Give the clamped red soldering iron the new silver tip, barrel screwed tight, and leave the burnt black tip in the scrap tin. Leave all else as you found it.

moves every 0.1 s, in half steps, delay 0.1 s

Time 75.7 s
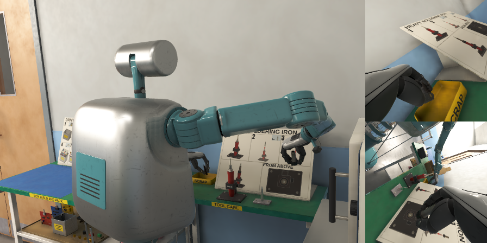C510 R600604580519588544415492553021t515526624i522563626m504561625e578541492 L517638666544590509421543457002t515462624i521444626m504446625e405596642

L500516500t500498500i500501500m500501500
Lt500501500i500499500m500499500
Lt500501500i500499500
Lt500502500i500498500m500498500
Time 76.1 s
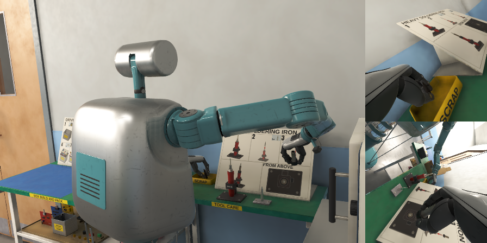C510 R600604580519588544415492553021t515526624i522563626m504561625e578541492 L517642667544589510421543457004t515463625i522443626m504446625e406598641

Lt500502500i500497500m500497500
Lt500505500i500494500m500493500
Lt500506500i500494500m500491500
Lt500505500
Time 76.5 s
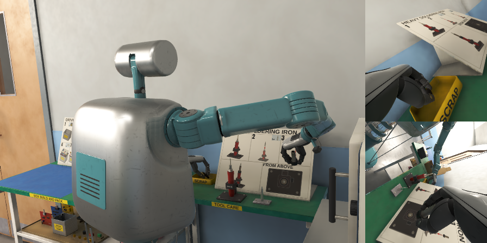C510 R600604580519588544415492553021t515526624i522563626m504561625e578541492 L517642667544589510421543457010t515467625i522440626m504442625e406598641

hold
hold
hold
hold
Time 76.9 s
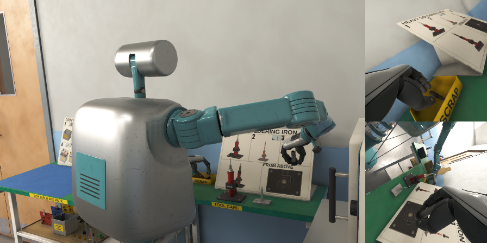C510 R600604580519588544415492553021t515526624i522563626m504561625e578541492 L517642667544589510421543457021t515471625i522435626m504435625e406598641

hold
hold
hold
L495478485502502501500e490488509
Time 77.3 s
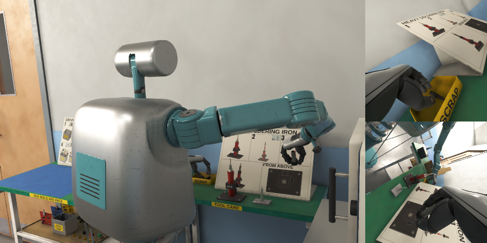C510 R600604580519588544415492553021t515526624i522563626m504561625e578541492 L517642667544589510421543457021t515471625i522435626m504435625e406598641

L491452468501504503500
L487428456500504506500
L486416447500506506500
L485410445500506506500
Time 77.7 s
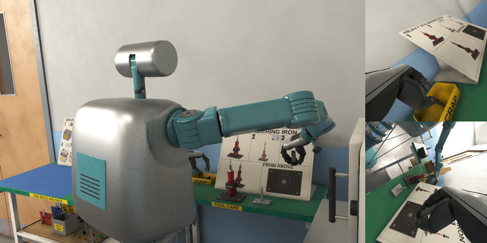C510 R600604580519588544415492553021t515526624i522563626m504561625e578541492 L515633661542590509419542459021t515471625i522435626m504435625e403594643

L486410443500508506500
L489410442499508508500
L494412440499508508500
L505416433499508508500
